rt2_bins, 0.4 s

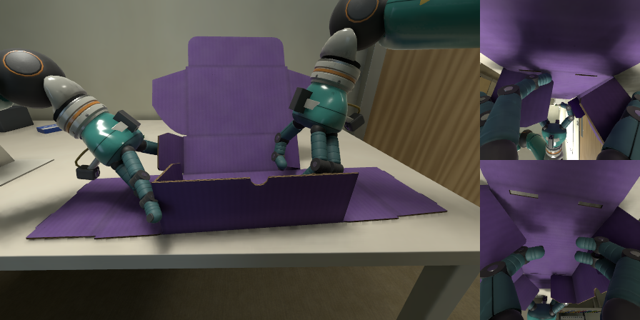R 483 -80 36, -9 32 -94, -96 -29 -1, 42, tips 0 -30 129, 12 29 130, -12 28 131. L 480 101 24, 3 -72 -69, 100 8 -4, 126, tips 0 108 122, 12 -20 145, -12 -108 123. Base. Head 0 24. Camera 190 0 198, 91 0 -41, 0 -100 0

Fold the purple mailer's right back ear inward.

0 135 129 128 128 128 128 167 128 128 129 128 128 128 128 129 128 128 128 128 128 128 128 0 128 128 128 128 126 129 128 127 127 128 128 128 128 128
